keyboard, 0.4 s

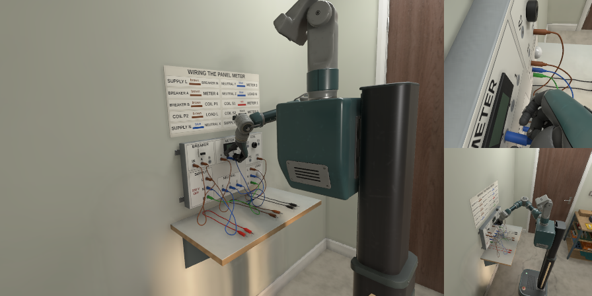R 24 228 1116, -71 67 22, 66 52 53, 17, tips 17 24 106, 17 70 108, 6 44 76, -10 40 68, -21 40 59. Base. Camera 474, -1 15 99, 100 6 0

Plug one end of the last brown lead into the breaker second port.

> d26 r10 s20 k4 e6 l3 z10 thumb 0 -2 -1 index 0 2 0 middle 0 -1 -2 ring 0 0 -2 little 1 -1 1
